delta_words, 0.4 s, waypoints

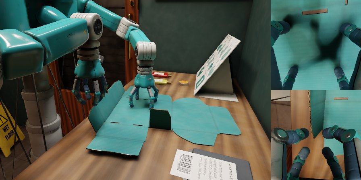R -132 232 527, -1 100 0, 56 1 -83, 33, tips 0 -23 123, 23 0 123, 0 24 123, -23 0 123. L 40 325 715, 0 100 0, 88 0 47, 96, tips 0 54 123, 57 0 123, 0 -55 123, -56 0 123. Base. Camera 340, 0 35 94, 100 -1 0

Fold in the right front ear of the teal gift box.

R right 1 down 22 ccw 1 close 4t500503500i497500499m500496499r504500499 L left 1 down 9 away 4 tipaway 0 open 1t500500500i497500501m500500500r509500501 B500500500
